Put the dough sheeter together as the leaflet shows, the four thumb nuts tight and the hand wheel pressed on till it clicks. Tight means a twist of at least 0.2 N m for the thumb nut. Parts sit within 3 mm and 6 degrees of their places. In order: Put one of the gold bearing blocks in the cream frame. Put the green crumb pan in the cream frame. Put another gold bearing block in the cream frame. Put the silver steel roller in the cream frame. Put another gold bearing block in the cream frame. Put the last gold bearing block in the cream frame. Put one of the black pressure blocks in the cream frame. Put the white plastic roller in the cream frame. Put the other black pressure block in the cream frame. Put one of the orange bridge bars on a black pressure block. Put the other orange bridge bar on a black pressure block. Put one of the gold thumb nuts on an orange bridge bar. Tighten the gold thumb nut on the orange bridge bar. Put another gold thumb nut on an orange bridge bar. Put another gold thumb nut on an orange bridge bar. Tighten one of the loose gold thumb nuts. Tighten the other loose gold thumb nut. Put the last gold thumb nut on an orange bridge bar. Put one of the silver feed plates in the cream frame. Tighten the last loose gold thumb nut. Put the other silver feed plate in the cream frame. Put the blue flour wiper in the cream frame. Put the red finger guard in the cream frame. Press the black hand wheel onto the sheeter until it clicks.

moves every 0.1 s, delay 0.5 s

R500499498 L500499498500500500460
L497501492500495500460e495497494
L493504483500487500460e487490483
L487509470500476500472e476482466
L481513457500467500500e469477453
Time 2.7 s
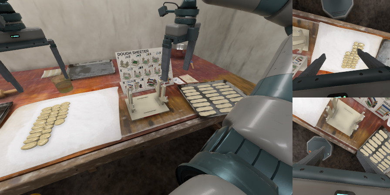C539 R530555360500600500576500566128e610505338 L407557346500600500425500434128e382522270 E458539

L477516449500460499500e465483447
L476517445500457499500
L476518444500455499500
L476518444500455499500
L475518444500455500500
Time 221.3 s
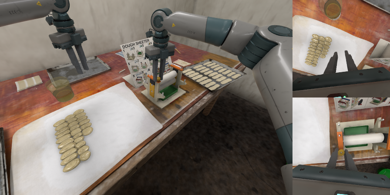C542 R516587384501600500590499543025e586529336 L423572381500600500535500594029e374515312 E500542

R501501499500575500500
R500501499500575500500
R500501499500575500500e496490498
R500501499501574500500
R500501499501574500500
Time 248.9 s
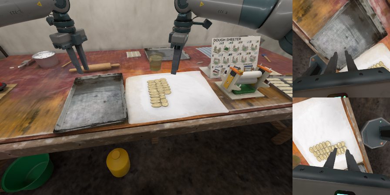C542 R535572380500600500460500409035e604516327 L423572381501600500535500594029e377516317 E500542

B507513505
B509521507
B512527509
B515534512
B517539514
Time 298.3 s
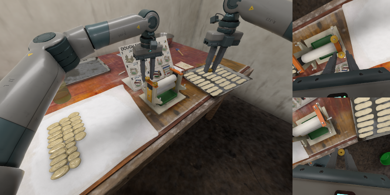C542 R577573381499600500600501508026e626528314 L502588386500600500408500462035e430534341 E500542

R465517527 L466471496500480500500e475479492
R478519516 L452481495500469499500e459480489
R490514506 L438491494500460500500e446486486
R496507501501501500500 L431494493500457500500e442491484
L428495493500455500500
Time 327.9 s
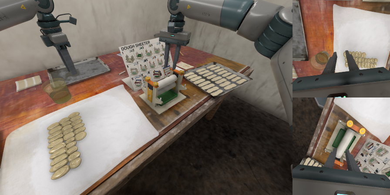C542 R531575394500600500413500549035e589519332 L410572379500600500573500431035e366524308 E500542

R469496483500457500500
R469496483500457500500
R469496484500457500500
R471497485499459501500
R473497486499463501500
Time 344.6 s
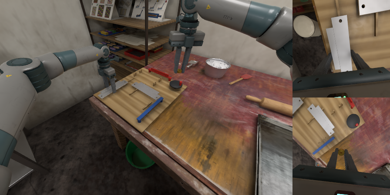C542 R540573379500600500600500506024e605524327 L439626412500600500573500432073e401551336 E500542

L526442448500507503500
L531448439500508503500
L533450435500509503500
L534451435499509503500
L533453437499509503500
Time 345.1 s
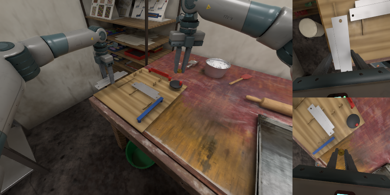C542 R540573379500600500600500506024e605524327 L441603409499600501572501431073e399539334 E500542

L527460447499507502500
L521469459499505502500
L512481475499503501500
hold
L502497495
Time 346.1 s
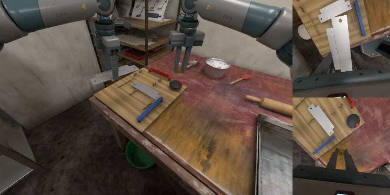C542 R540573380500600501600500506024e605524327 L460572372493600502558506419073e393517326 E500542

B486491493
B478485489
B471480485
B464476482
R502499499500500501500 B458472479
B453468476
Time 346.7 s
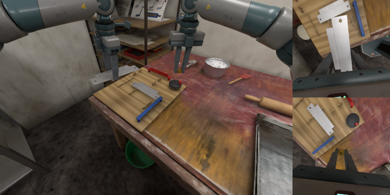C542 R540573379500600500600500506024e605524327 L460573372493600502558505419073e393517325 E500542

B448466473
B444464471
B441462470
B439460469
B438460469
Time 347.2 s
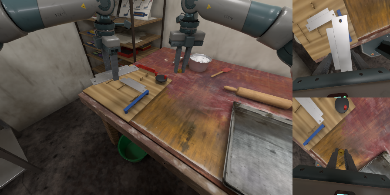C542 R540572379500600500600500506024e603524330 L460572372493600502558506419073e391517327 E500542

B438460469
B440460469
B442462470
B445464472
B448466474
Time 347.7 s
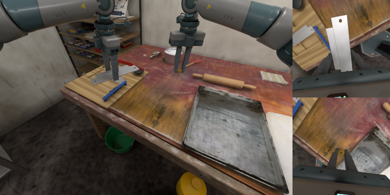C542 R540572379499600500600501506024e602524331 L460572372493600502558506419073e390517327 E500542

B453469476
B459473479
B466477482
L498500500500500499500 B473482486
B480486489
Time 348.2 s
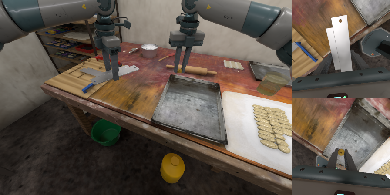C542 R540573380499600500600501506024e602524331 L460572372492600502558506419073e390517328 E500542

B487491493
hold
B501497495
B508492486
B514485476
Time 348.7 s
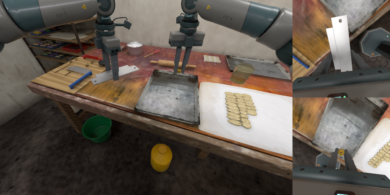C542 R540573380499600500600501506024e603524329 L460572372492600502558506419073e392517327 E500542

B519479466
B523472456
B528467447
B532462439
B535458432
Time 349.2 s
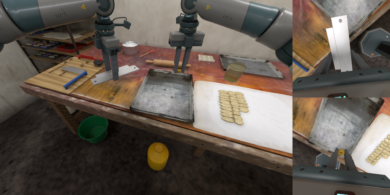C542 R541572380500600500600500506024e605524328 L460573372494600502558505419073e393517325 E500542

L501498499 B538453426
B540450422
B542448418
B542447416
B543446415
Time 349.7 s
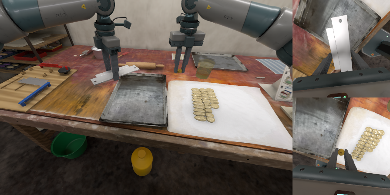C542 R541573380500600500600500506024e601524328 L460573372493600502558505419073e389517321 E500542

B542447416
B541448418
B540450421
B538453426
B535457432
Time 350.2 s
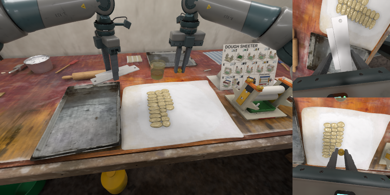C542 R540573379499600500600501506024e600524327 L460572372493600502558505419073e388517319 E500542

B531462439
B528467446
B523473455
B519479465
B513485475
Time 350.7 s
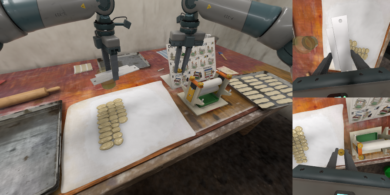C542 R540573379499600500600501506024e600524327 L460572371493600502558506419073e388517320 E500542

B508491485
hold
hold
hold
hold
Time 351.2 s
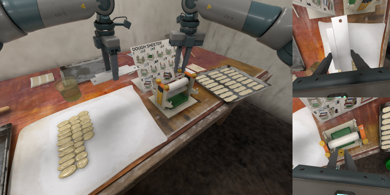C542 R540573379499600500600501506024e603524327 L460572371493600502558506419073e390517323 E500542

hold
hold
hold
hold
R503500507
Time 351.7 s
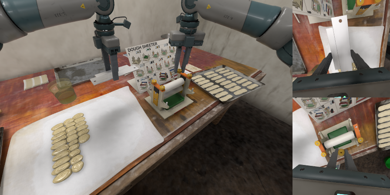C542 R540572380500600500600500506024e606524327 L460572372493600502558506419073e393517326 E500542

R508502518
R515506535
R520508548
R524511557501501499500
R524513557
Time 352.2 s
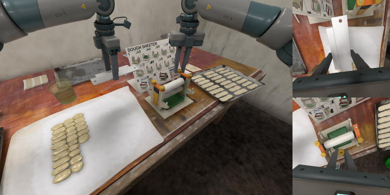C542 R540573380499600500600501506024e605524327 L460572372493600502558506419073e393517326 E500542

R520517545
R513518529
R507514514
hold
hold
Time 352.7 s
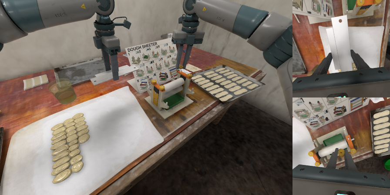C542 R547576396499600499600501505024e600527330 L460572372493600502558506419073e393517326 E500542

hold
R500500498
R501502498499502500500
R501504499499504500500
R501505499
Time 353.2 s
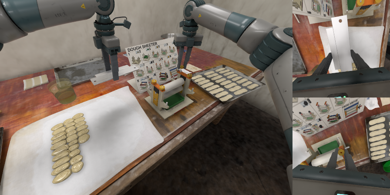C542 R552581406500600500600500505024e594530333 L460572372493600502558506419073e393517325 E500542

R501505499
R501506498
R501506498
R500506498
R500506499
R500506499
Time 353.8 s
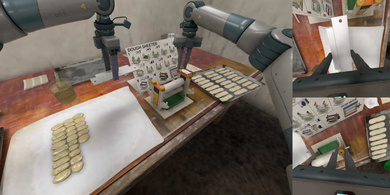C542 R552583407500600500600500502024e594531334 L460572372493600502558506419073e393517325 E500542

R500505498
R500503498
hold
hold
R500502498
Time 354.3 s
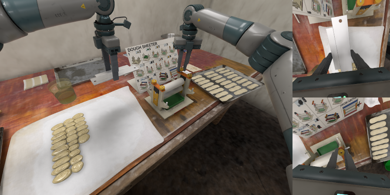C542 R552586407500600500600500501024e595533334 L460572372493600502558506419073e393517325 E500542

R500502498500504500500
R500502498500524500500
R500502498500546500500
R500502498500564500500
R500502498500571500500e497498501
R500502498500573500500
R500502498500574500500
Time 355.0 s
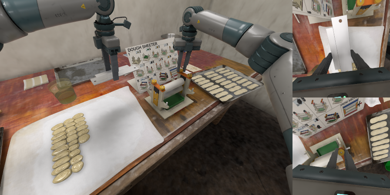C542 R552587407500600500600500501024e595533334 L460572372493600502558506419073e393517326 E500542

R500502498500574499500
R500502498500575499500
R500502499500574499500
R500502499500574500500
R500502499500574500500e495496501
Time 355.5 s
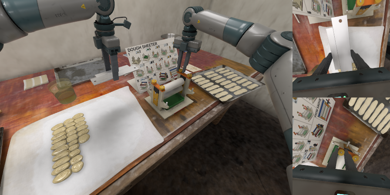C542 R552587407500600500570500429024e595532334 L460572372493600502558506419073e393517326 E500542

R500502499500575500500
R500502499500575500500
R500502499500575500500
R500502499500574500500
R500502499500574500500
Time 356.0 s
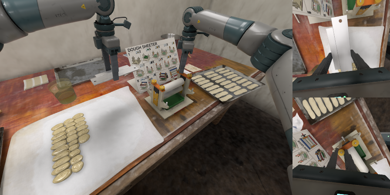C542 R552587407500600500474500403024e595531334 L460572372493600502558506419073e393517326 E500542

R500502500500574500500
R500502500500575500500
R500502500500575500500
R501502500500575500500e495496501
R501502499500574500500
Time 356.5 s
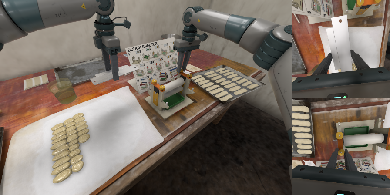C542 R552587407500600500403500475024e595528333 L460572372493600502558506419073e393517326 E500542

R501502499499574500500
R501502499499574500500
R501502499499575500500
R501502499500575499500
R501502499499571499515e491494501
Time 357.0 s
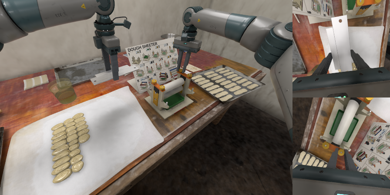C542 R552587407500600500430500571024e595526333 L460572372493600502558506419073e393517326 E500542

R501502499499550499510
R501501499500522500500
R500498498500485500500
R500498497500455500500
R500499498500436500500
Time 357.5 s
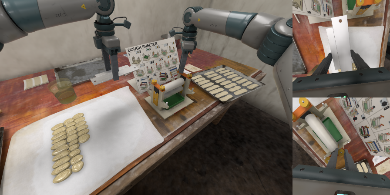C542 R552587407500600500526500596024e594524332 L460572372493600502558506419073e393517326 E500542

R501499499500429500500
R500499499500427501500
R500499499500427500500
R500499498500426501500
R500499499500426500500
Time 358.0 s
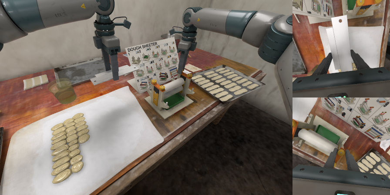C542 R552587406500600500547500588034e593523332 L460572372493600502558506419073e393517325 E500542

R500499498500426500500
R500499499500426500500
R500499499500426501500
R500499499500427501500
R500499498500427501500e498504501
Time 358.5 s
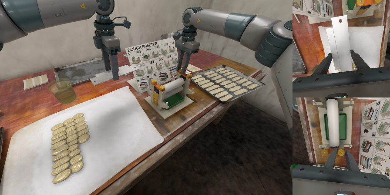C542 R552588407500600499449500586034e594526332 L460572372493600502558506419073e393517325 E500542

R500499498500426501500
R500499498500426501500
R500499499500426500500
R500500499500427500500
R500499499500426500500
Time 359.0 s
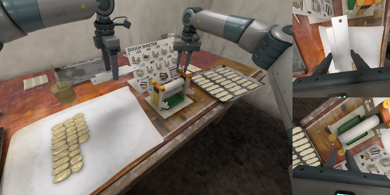C542 R552588407500600499400500499034e594529333 L460572372493600502558506419073e393517325 E500542

R500499498500426501500
R500499498500426501500
R500499498500427501500
R500499499500427500500
R500499499500426500500
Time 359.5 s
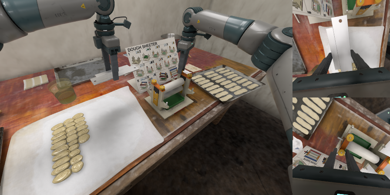C542 R552587407500600500451500413034e594530333 L460572372493600502558506419073e393517325 E500542

R500499499500426500500
R500499498500426500500
R500499498500430500466
R500499498500451500500
R500499499500475500500
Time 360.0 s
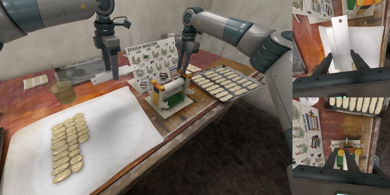C542 R552587407500600500551500414034e595532334 L460572372493600502558506419073e393517325 E500542

Re496497500
hold
hold
hold
hold
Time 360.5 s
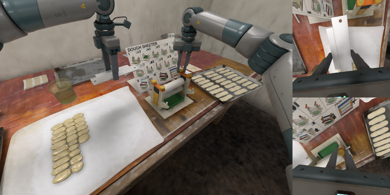C542 R552587406500600500600500495026e595534334 L460572372493600502558506419073e393517325 E500542

hold
hold
R500499499500523500500
R500499499500547500500
R500499499500566500500
R500499499500572500500
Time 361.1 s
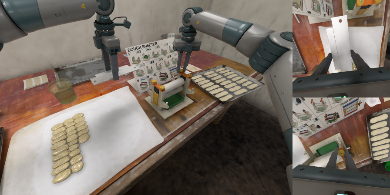C542 R552588407500600500600500501025e595533334 L460572372493600502558506419073e393517326 E500542

R500499499500573500500
R500499499500573500500
R500499499500574499500
R500499499500574499500
R500499499500574499500
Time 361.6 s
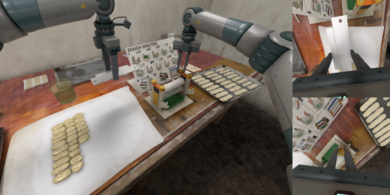C542 R552588407500600499588500453025e595532334 L460572372493600502558506419073e393517326 E500542

R500499499500574499500
R500499499500574499500
R500499499500574499500
R500499499501573500500e497493500
R500499499501573500500
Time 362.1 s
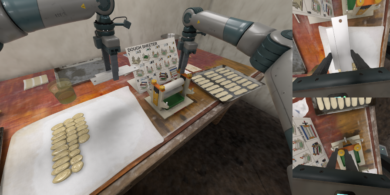C542 R552588407500600499504499400025e595532334 L460572372493600502558506419073e393517326 E500542

R500499499501574499500
R500499499500574499500
R500499499500574499500
R500498499500574499500
R500498499500574499500
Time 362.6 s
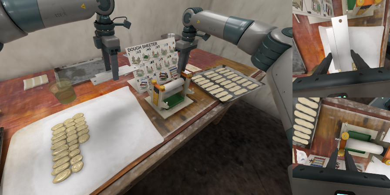C542 R552588406500600499416500446025e594530333 L460572372493600502558506419073e393517326 E500542

R500498499500574499500
R500499499500574499500
R500499499500574499500
R500498499500573499500
R500498499500573499500
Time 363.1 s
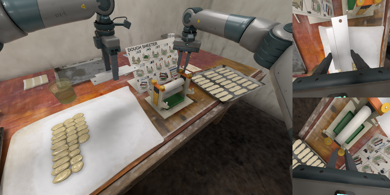C542 R552588406500600499411500546025e594527333 L460572372493600502558506419073e393517326 E500542

R500498499500574499500
R500498499500570499515
R500498499500549499510e492494501
R500499499500522500500
R500499498500485500500
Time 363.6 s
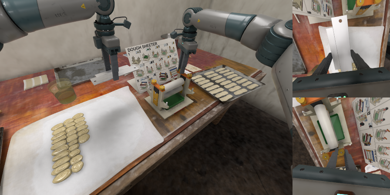C542 R552588407500600500496500600024e594525332 L460572372493600502558506419073e393517326 E500542

R501499498500455500500
R501499498500436500500
R501499499500429500500
R500499499500427500500
R500499498500426500500
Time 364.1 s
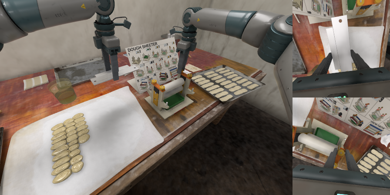C542 R552588407500600500562500578034e593522331 L460572372493600502558506419073e393517325 E500542

R500500498500426501500
R500499498500426501500
R500499498500426501500
R500499499500426500500
R500499499501427500500
